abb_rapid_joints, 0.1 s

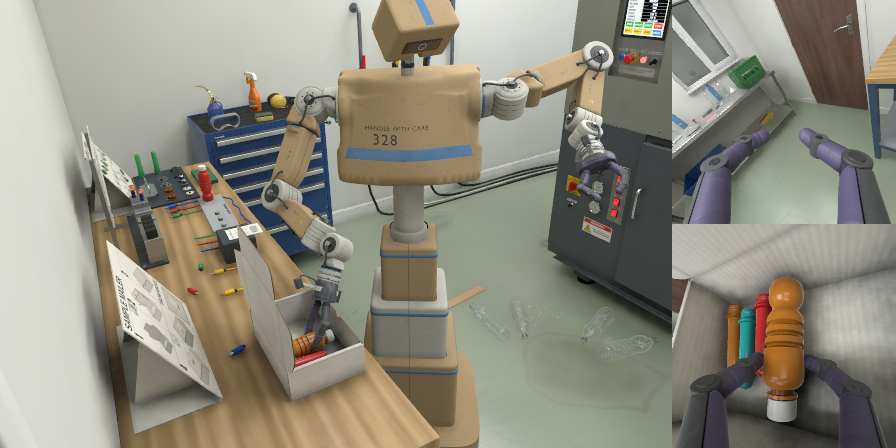R joints 37 20 -60 78 -4 -70 -146, 539 -229 36, 61 -23 -76, -74 -50 -45, 40, tips 0 -29 146, 0 28 146. L joints 62 127 -114 144 30 -9 131, 312 478 322, 96 -1 -29, -14 -89 -43, 32, tips 0 25 146, 0 -24 147. Torso joints 631. Base. Camera 1524 20 865, -88 -15 -45, -13 99 -7
T_ROB_R: MoveAbsJ [36.6,20.4,-59.7,78.1,-4.1,-70.4,-146.2], vmax, fine, tool0;
T_ROB_R: g_MoveTo 40.3;
T_ROB_R: Set_thumb [0.0,-28.8,145.9];
T_ROB_R: Set_index [0.0,28.1,146.4];
T_ROB_L: MoveAbsJ [62.2,127.0,-114.4,144.3,30.3,-9.3,130.7], vmax, fine, tool0;
T_ROB_L: g_MoveTo 32.1;
T_ROB_L: Set_thumb [0.0,24.9,146.3];
T_ROB_L: Set_index [0.0,-23.8,146.6];
Set_torso [630.6];
Set_base [0.0,0.0,0.0];

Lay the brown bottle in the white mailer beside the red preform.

T_ROB_R: MoveAbsJ [36.5,20.4,-59.7,77.9,-4.1,-70.1,-146.1], vmax, fine, tool0;
T_ROB_R: g_MoveTo 42.4;
T_ROB_R: Set_thumb [0.0,-30.9,145.9];
T_ROB_R: Set_index [0.0,30.1,146.3];
T_ROB_L: g_MoveTo 32.4;
T_ROB_L: Set_index [0.0,-24.2,146.7];
